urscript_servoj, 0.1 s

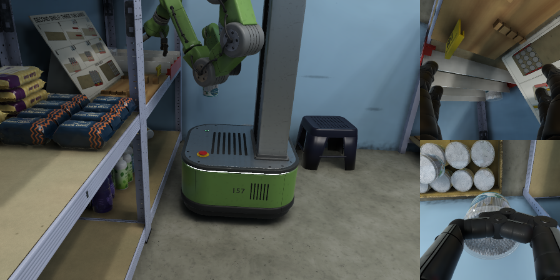R joints 73 -39 42 112 124 139 55, 149 -449 400, 0 -12 -99, 100 -3 0, 0, tips 18 27 96, 18 -4 118, -18 48 147, -18 -50 147. L joints -41 -26 61 109 133 132 28, 392 -85 610, 46 -43 -78, 79 59 13, 126, tips 18 74 147, 18 -74 147, -18 -74 147, -18 74 147. Torso joints 263. Base. Camera 67 1320 817, 4 -92 -39, -100 -5 3
servoj([1.2677, -0.6799, 0.7409, 1.9478, 2.1691, 2.4313, 0.9604]) # right
rq_move(255) # right
set_thumb([0.018, 0.027, 0.096]) # right
set_index([0.018, -0.004, 0.118]) # right
set_middle([-0.018, 0.048, 0.147]) # right
set_ring([-0.018, -0.050, 0.147]) # right
servoj([-0.7196, -0.4519, 1.0630, 1.8979, 2.3215, 2.3091, 0.4826]) # left
rq_move(0) # left
set_thumb([0.018, 0.074, 0.147]) # left
set_index([0.018, -0.074, 0.147]) # left
set_middle([-0.018, -0.074, 0.147]) # left
set_ring([-0.018, 0.074, 0.147]) # left
set_torso([0.263])
set_base([0.000, 0.000, 0.0000])

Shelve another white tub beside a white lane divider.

servoj([1.2485, -0.7141, 0.8720, 1.9993, 2.2123, 2.5155, 0.7913]) # right
set_thumb([0.018, 0.028, 0.100]) # right
set_index([0.018, -0.012, 0.111]) # right
set_middle([-0.018, 0.032, 0.146]) # right
set_ring([-0.018, -0.033, 0.147]) # right
servoj([-0.7193, -0.4329, 1.0227, 1.9210, 2.3202, 2.3119, 0.4807]) # left
set_middle([-0.018, -0.073, 0.147]) # left
set_torso([0.267])
set_base([0.000, 0.000, 0.0001])
